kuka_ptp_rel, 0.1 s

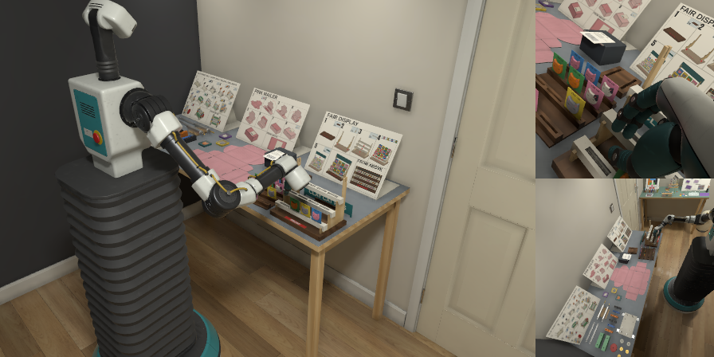R joints 4 45 92 88 -54 -32, 476 -346 930, 13 41 -90, 86 40 31, 14, tips 15 32 124, 24 61 125, 7 61 125, -10 40 66, -21 39 60. Torso joints 445. Base. Camera -739 -1296 1798, 67 58 -47, 65 -76 0

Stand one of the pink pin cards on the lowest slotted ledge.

PTP_REL {A1 -0.61, A2 -2.79, A3 3.51, A4 -9.04, A5 -1.44, A6 7.49}
GRIP(14.1)
